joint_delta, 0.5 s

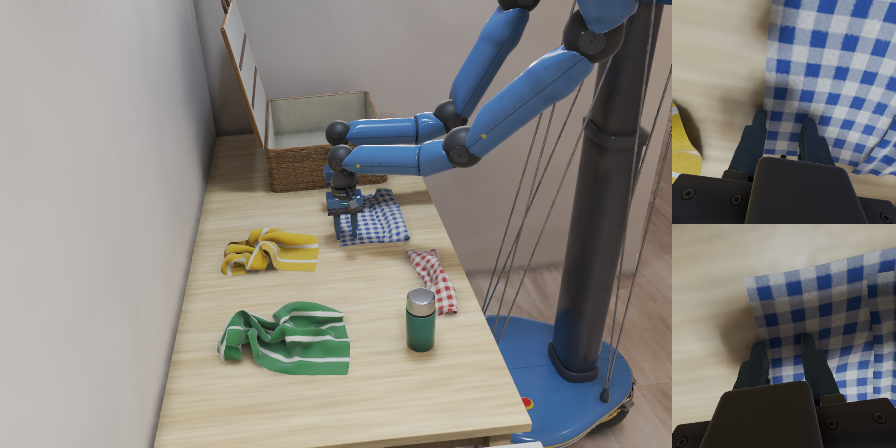R joints -1 22 72 0 -93 91, 569 -205 16, 0 0 -100, -100 0 0, 34. L joints -27 36 48 0 -84 -63, 575 -37 15, 0 0 -100, -100 0 0, 34. Torso joints 716. Base. Camera 675 1417 926, -4 -86 -52, -99 9 -6

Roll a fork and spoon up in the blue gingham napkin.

R500501492500506495500 L501501494500506500500 B500500500
